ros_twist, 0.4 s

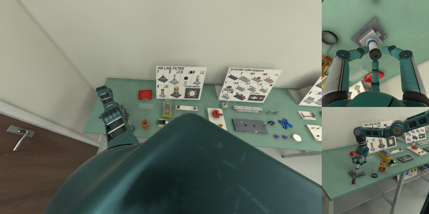R 574 -166 963, 19 -13 -97, 79 -56 23, 37, tips 0 -27 152, 23 13 153, -23 13 152. Base. Camera 69 -54 1718, 29 -40 -87, -81 -59 0

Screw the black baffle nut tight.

twist: {linear: {x: 0.000, y: -0.004, z: 0.001}, angular: {x: 0.01, y: 0.01, z: 2.13}}
gripper: {position: 0.037}
thumb: {thumb_x: 0.000, thumb_y: 0.000, thumb_z: 0.000}
index: {index_x: 0.000, index_y: 0.000, index_z: 0.000}
middle: {middle_x: 0.000, middle_y: 0.000, middle_z: 0.000}
cmd_vel: {linear: {x: 0.000, y: 0.000}, angular: {z: 0.000}}
